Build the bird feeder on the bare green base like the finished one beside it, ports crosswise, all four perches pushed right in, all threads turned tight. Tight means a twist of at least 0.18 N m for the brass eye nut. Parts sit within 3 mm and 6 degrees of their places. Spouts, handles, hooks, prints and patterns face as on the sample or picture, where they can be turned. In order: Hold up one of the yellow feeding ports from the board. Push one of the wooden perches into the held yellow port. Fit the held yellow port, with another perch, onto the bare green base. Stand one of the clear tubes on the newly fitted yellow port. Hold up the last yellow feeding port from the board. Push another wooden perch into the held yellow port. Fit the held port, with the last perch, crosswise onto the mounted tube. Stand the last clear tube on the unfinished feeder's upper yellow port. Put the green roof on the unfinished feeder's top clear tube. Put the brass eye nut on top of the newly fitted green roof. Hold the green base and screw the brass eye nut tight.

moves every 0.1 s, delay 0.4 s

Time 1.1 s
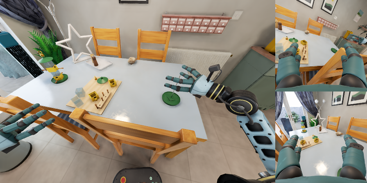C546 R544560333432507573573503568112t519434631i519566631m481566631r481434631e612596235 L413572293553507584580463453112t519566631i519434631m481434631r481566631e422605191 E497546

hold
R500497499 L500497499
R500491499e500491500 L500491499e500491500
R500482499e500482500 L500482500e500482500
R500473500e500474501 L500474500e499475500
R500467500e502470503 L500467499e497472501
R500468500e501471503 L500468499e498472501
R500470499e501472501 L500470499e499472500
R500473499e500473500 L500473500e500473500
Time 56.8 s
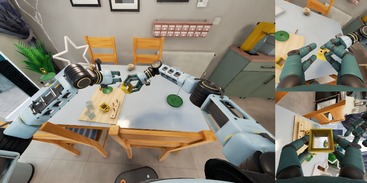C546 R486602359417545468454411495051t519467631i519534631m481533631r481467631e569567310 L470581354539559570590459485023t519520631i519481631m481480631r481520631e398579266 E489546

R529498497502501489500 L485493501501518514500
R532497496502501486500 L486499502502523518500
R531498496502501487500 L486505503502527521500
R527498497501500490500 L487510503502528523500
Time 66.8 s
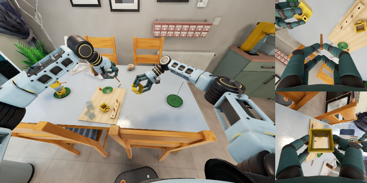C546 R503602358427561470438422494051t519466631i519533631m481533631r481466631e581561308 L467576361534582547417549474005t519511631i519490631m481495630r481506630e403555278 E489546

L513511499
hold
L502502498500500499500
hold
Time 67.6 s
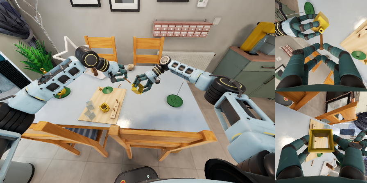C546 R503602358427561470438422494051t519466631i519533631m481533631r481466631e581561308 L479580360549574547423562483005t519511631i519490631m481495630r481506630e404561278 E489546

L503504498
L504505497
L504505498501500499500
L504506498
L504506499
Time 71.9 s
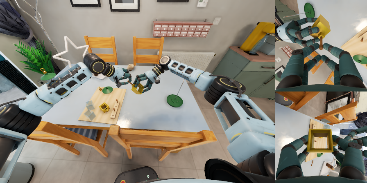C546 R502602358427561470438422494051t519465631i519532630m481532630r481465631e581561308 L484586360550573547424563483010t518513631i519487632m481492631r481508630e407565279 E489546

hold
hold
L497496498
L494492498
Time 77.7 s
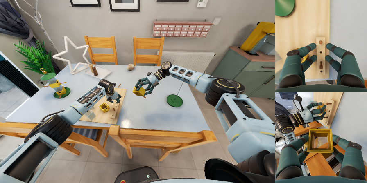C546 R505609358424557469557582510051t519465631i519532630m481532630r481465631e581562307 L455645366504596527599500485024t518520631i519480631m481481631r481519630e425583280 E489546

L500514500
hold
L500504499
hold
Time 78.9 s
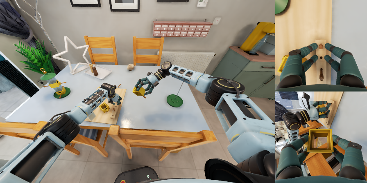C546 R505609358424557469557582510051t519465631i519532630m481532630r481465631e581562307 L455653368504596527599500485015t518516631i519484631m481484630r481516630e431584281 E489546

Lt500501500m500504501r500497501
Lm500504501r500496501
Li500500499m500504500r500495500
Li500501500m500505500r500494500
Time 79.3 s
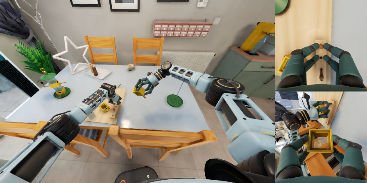C546 R505609358424557469557582510051t519465631i519532630m481532630r481465631e581562307 L455653368504596527599500485008t518512631i519488632m481489631r481513630e431584281 E489546

Lt500498500i500503499m500503499r500497499
Lt500493498i500510497m500509496r500491496
Lt500495500i500505500m500502500r500497500
Lt500497498i500505498m500506497r500493497
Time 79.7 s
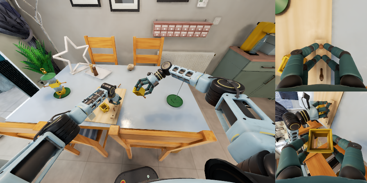C546 R505609358424557469557582510051t519465631i519532630m481532630r481465631e581562307 L455653368504596527599500485010t518513631i519487631m481493631r481508631e431584281 E489546

Lt500493497i500512495m500513494r500487494
Lt500490495i500518491m500519490r500481490
Lr500482490
Lt500489495r500482490
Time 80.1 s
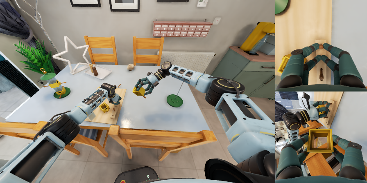C546 R505609358424557469557582510051t519465631i519532630m481532630r481465631e581562307 L455653368504596527599500485007t518511631i519488632m481494631r481507632e431584281 E489546

hold
hold
L499498498
L499494498
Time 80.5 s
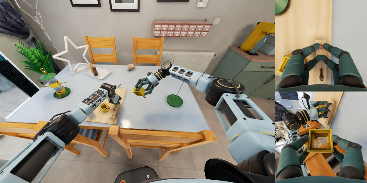C546 R505609358424557469557582510051t519465631i519532630m481532630r481465631e581562307 L455653368504596527599500485005t518511630i519489631m481495631r481506631e431584281 E489546

L499488498
L500481498e492493503
L500474498
L500468498
L499464498
L499467498
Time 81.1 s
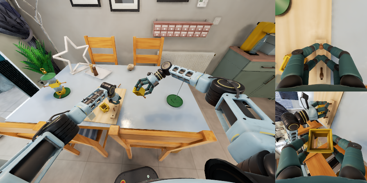C546 R505609358424557469557582510051t519465631i519532630m481532630r481465631e581562307 L455650368504596528599500485005t518511630i519489631m481495631r481506631e429583281 E489546

L499472498
L500482498
hold
hold
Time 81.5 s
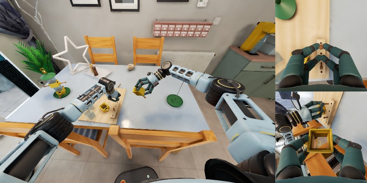C546 R505609358424557469557582510051t519465631i519532630m481532630r481465631e581562307 L455640368504596528599500485005t518511630i519489631m481495631r481506631e424580281 E489546

hold
hold
hold
Le498488504
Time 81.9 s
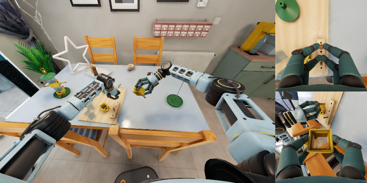C546 R505609358424557469557582510051t519465631i519532630m481532630r481465631e581562307 L455636368504596527599500485005t518511630i519489631m481495631r481506631e423579281 E489546

Le495478508
Le493469509
Le495466510
L498499498e498466509
Le503466510
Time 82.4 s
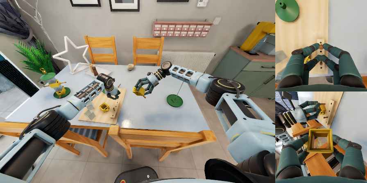C546 R505609358424557469557582510051t519465631i519532630m481532630r481465631e581562307 L456636368504596528599500485005t518511630i519489631m481495631r481506631e422576282 E489546

Le507467509
Le511466508
Le515468508
Le517471507
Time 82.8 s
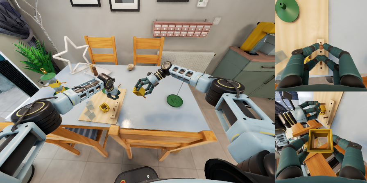C546 R505609358424557469557582510051t519465631i519532630m481532630r481465631e581562307 L456636368504596528599500485005t518511630i519489631m481495631r481506631e420565285 E489546

Le521475506
L498499498e523478506
Le519485504
hold
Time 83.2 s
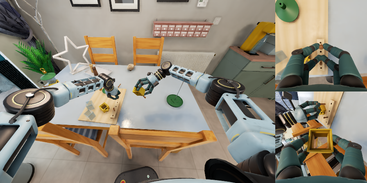C546 R505609358424557469557582510051t519465631i519532630m481532630r481465631e581562307 L456636368504596528599500485005t518511630i519489631m481495631r481506631e424554287 E489546

L498499498
hold
hold
hold
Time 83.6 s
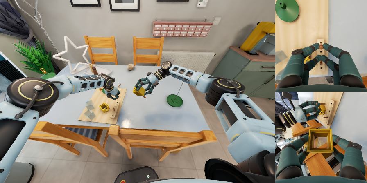C546 R505608358424557469557582510051t519465631i519532630m481532630r481465631e581562307 L456635368504596528599500485005t518511630i519489631m481495631r481506631e429546288 E489546

Rt500522495i500471492m500471491r500535488 L500492498
L500483498e493496498
L501469497500500499500e486489495
L502458495500501498500e480487494
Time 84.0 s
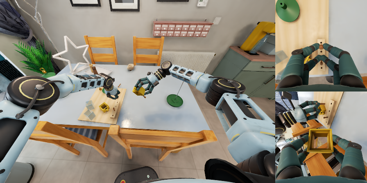C546 R505608358424557469557582510051t519465631i519532630m481532630r481465631e582562307 L455635368504596528599500485005t518511630i519489631m481495631r481506631e430546288 E489546

Ri500469490m500469490 L504446492501502496500e472484490
L506439490502503493500e468482487
R500499498 L509434487503504490500
L512434483504505487500
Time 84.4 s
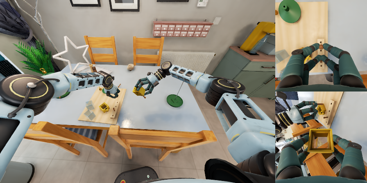C546 R505609358424557469557582510051t519466631i519533630m481533630r481466630e581562307 L456628367505596527599499485005t518511630i519489631m481495631r481506631e426543287 E489546

L516439480505506484500
L519444478505507482500
L521452477505508481500
L522459477505508481500e474496482
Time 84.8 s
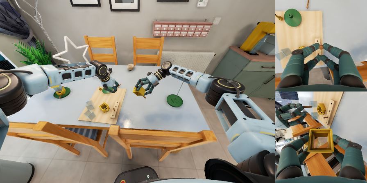C546 R505609358424557469557582510051t519466631i519533630m481533630r481466630e582562307 L459608364515594530598491481005t518511630i519489631m481495631r481506631e415535282 E489546

L524468477505508481500
L526475478505507481500
L528484479505507482500t500490496i500517491
L528492481504506483500
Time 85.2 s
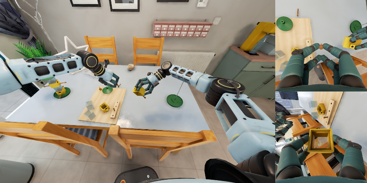C546 R505609358424557469557582510051t519466631i519533630m481533630r481466630e582562307 L466591357535587534592473473005t518511630i519489631m481495631r481506631e404531275 E489546

L528501485504506486500
L527508488503505489500
L524513493502503492500
L519514496
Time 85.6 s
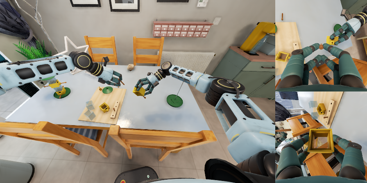C546 R505609358424557469557582510051t519466631i519533630m481533630r481466630e581562307 L475585351554576535583458464005t518511630i519490630m481495631r481506631e398534271 E489546

L512510498
L506506498
hold
hold
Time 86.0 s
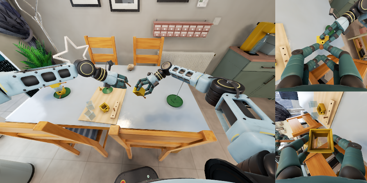C546 R505609358424557469557582510051t519466631i519533630m481533630r481466630e581562307 L483588349563569535577450460005t518511630i519490630m481495631r481506631e398538272 E489546

hold
hold
L501500500500501500500t500489495i500519490m500520489r500480489
L503501501t500488495i500520490m500521488r500479488
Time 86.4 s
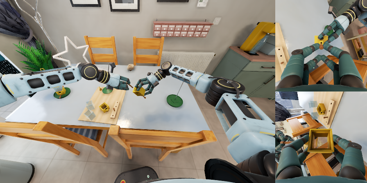C546 R505609358424557469557582510051t519466631i519533630m481533630r481466630e582562307 L485590348564569535576450460005t518511630i519490630m481495631r481506631e399539273 E489546

L505503501
L506504501
L506505500
L505505500
L504506499
L504506499
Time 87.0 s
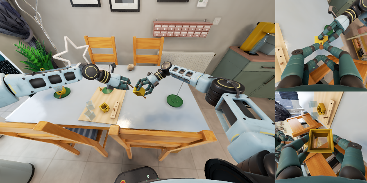C546 R505609358424557469557582510051t519466631i519533630m481533630r481466630e581562307 L486590349564569534576450459005t518511630i519490630m481495631r481506631e400540274 E489546

L504506499
L505506500
L505506500
L505507499e507500505
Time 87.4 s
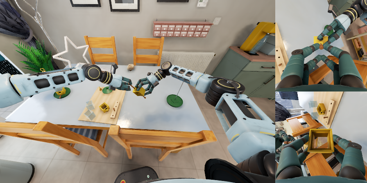C546 R505609358424557469557582510051t519466631i519533630m481533630r481466630e581562307 L487593349564569534576450459005t518511630i519490630m481495631r481506631e401540275 E489546

L505507499
L505507499
L505507499499500501500
L505508499
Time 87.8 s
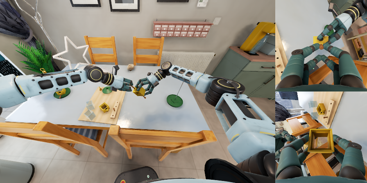C546 R506609358424557469557582510051t519466631i519533630m481533630r481466630e581562307 L489594350564569534576450459005t518511630i519490630m481495631r481506631e402541276 E489546

hold
L503504498
hold
hold
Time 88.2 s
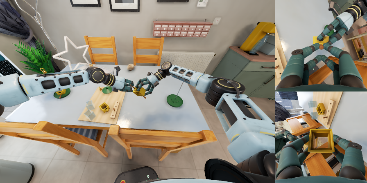C546 R506609358424557469557581510051t519467631i519534630m481534630r481467630e582562307 L490596350564569534576450459005t518511630i519490630m481495631r481506631e404540277 E489546

L500500498
L499498498
L497497498
Rt500519496i500466490m500466490r500531489 L497496497t500491497i500515493m500516492r500484492
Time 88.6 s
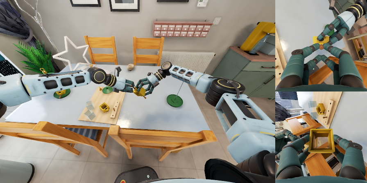C546 R506609358424557469557581510051t519468631i519535630m481535630r481468630e582562307 L491597350563569534577450459005t518511630i519490630m481495631r481506631e404540277 E489546

L497497497t500497499i500505498m500506498r500494498
Lt500501500i500499500m500499500r500501500
Lt500503500i500497500m500497500r500503500
Lt500505500i500495500m500495500r500505500
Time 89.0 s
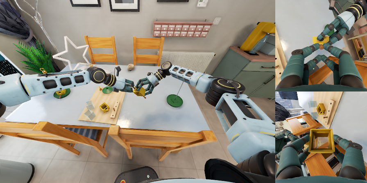C546 R505609358424557469557582510051t519468631i519534630m481534630r481468630e581562307 L490596350563570534576450459005t518511631i519490630m481495631r481506631e403540277 E489546

Lt500510500i500490500m500487500r500512500
Lt500507500i500493500
Lt500502500i500496500
Lt500499500
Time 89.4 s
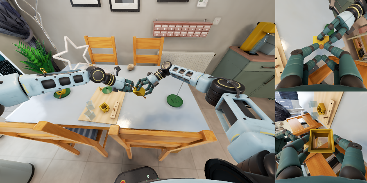C546 R505609358424557469557582510051t519467631i519534630m481534630r481467630e581562307 L490596350563570533577450459014t518516631i519486631m481491631r481510631e403540277 E489546

hold
L499498499
L497495498
L494491498
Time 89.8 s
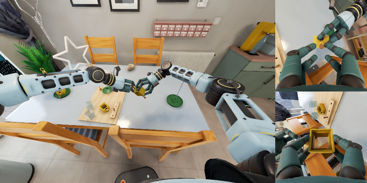C546 R505609358424557469557582510051t519467631i519534630m481534630r481467630e581562307 L490596350563570533577450459024t518520631i519480631m481481632r481519632e403540277 E489546

L492488497
L491487497
L493490497
L496493498
hold
